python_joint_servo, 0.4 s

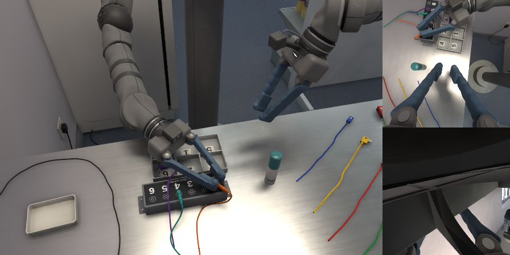R joints 54 -5 -53 38 -64 31 -97, 742 196 59, 48 87 -15, -88 48 1, 7. L joints 63 57 -55 97 -119 94 -59, 591 272 137, 24 -41 -88, -90 -43 -4, 20. Camera 1134 256 632, -67 -19 -72, -25 97 -2
right.servo_j([0.936, -0.082, -0.918, 0.672, -1.119, 0.542, -1.692])
right.gripper.move(0.007)
left.servo_j([1.108, 0.989, -0.954, 1.694, -2.072, 1.633, -1.021])
left.gripper.move(0.020)

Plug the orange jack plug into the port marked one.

right.servo_j([0.935, -0.094, -0.911, 0.634, -1.116, 0.558, -1.720])
right.gripper.move(0.000)
left.servo_j([1.108, 0.988, -0.955, 1.691, -2.072, 1.633, -1.023])
